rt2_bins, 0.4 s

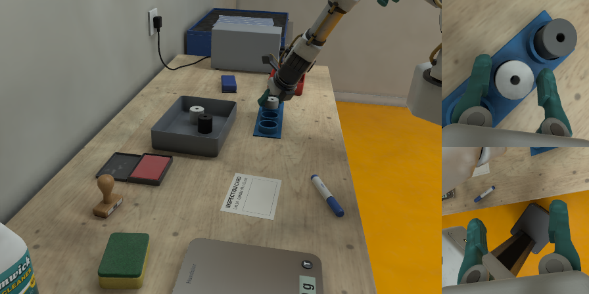R 351 -3 364, 19 54 -82, 73 -63 -25, 72. L 613 82 44, 59 -10 -80, -17 -99 0, 52. Camera -224 880 484, 71 -52 -47, -58 -82 4

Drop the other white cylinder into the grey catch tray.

0 128 128 128 128 128 128 0 128 128 128 128 128 128 149
